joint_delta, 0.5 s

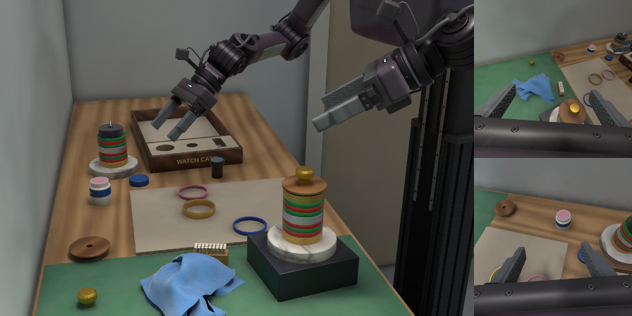R joints 9 36 -33 111 -9 -57 -129, 562 -151 156, 74 8 -67, 10 -99 0, 82. L joints -20 47 43 122 -74 2 -123, 458 333 323, 67 -51 -54, -61 -79 -1, 110. Torso joints 821. Base. Camera 922 1054 587, -37 -85 -37, -91 40 0

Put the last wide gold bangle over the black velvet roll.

R596443276475668463429500 L500500499500501499499500 B500500500
